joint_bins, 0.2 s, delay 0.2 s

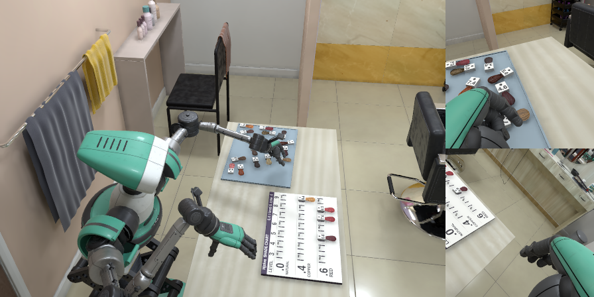R joints 123 55 -62 99 -86 97 -155, 502 -206 1171, 1 1 -100, 92 38 1, 96, tips 15 -12 123, 21 106 124, 4 106 125, -13 107 122, -28 104 102. L joints 64 92 -51 105 46 -78 125, 528 580 911, 52 4 -86, 9 -100 0, 29, tips 15 -17 124, 15 -77 126, 6 -44 74, -10 -40 66, -21 -39 60. Torso joints 159. Base. Camera 735 -1010 2191, -24 76 -61, 96 28 -2

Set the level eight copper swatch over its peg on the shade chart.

128 128 128 128 128 128 128 255 128 128 128 128 128 128 128 128 128 128 128 128 128 128 128 138 150 106 125 138 153 118 76 128 128 128 128 128 128 128 128 128 128 128 128 128 128 128 129 128 128 128
